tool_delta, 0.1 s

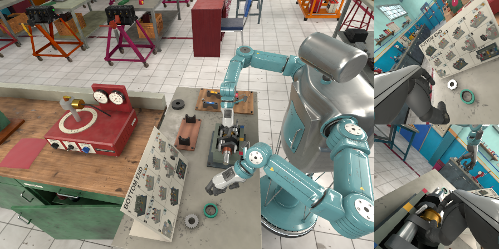R 151 811 752, 2 100 0, -20 1 -98, 12, tips 18 28 107, 18 64 108, 7 45 63. L 75 736 393, 0 100 0, 97 0 26, 31, tips 16 -15 108, 16 -79 109, 6 -44 74. Base. Camera 938, -5 70 71, 100 7 0

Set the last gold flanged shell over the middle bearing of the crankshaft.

R500500502500500499488t500507497i502490495m500500500 L500500500500500500499t500500500i500500500 B500500500
